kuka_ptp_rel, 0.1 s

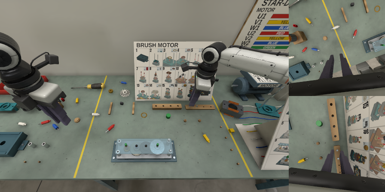R joints 84 38 -95 79 88 -81 -34, 541 -237 56, -1 1 -100, 96 -26 -1, 22. L joints 121 64 -122 122 99 -80 38, 378 289 151, 0 0 -100, -25 -97 0, 22. Torso joints 385. Base. Head 0 48. Camera 149 0 532, 67 0 -74, 0 -100 0

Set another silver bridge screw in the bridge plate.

R: PTP_REL {A1 -0.02, A2 -0.22, A3 0.05, A4 -0.45, A5 0.04, A6 -0.03, A7 -0.22}
